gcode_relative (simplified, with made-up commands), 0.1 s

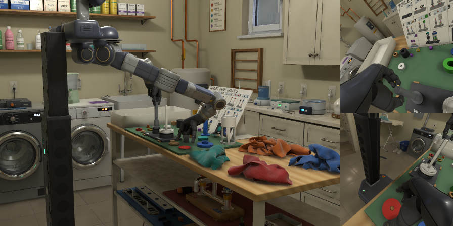R 418 -316 62, -40 -14 -91, -33 94 0, 54, tips 15 -2 125, 15 91 128, 6 44 74, -9 40 66, -21 39 59. L 441 43 196, 0 0 -100, -73 -68 0, 26, tips 15 -26 125, 23 -67 126, 6 -67 125, -10 -41 66, -22 -39 60. Base. Camera -468 -1840 451, 46 87 -15, 88 -47 0

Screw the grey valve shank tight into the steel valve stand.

T1 G91 G1 X0.0 Y0.0 Z0.0 A0.0 B0.0 C0.0 S54.8
T2 G91 G1 X0.0 Y0.0 Z0.0 A0.0 B0.0 C0.0 S21.9
T2 M100 (thumb) 0.7 -4.2 -0.1
T2 M100 (index) 0.0 3.5 0.0
T2 M100 (middle) 1.0 2.0 0.0
